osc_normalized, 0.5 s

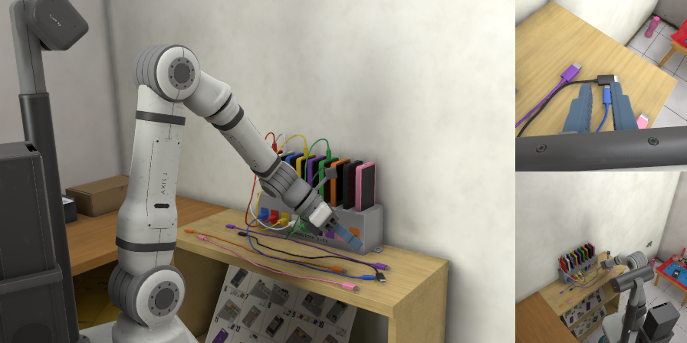R 534 -18 82, 60 -46 -65, -49 -86 16, 19. Camera -184 -921 532, 45 86 -24, 88 -47 -4

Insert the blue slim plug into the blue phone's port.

[0.045, -0.124, -0.136, 0.154, -0.144, -0.209, 0.66]
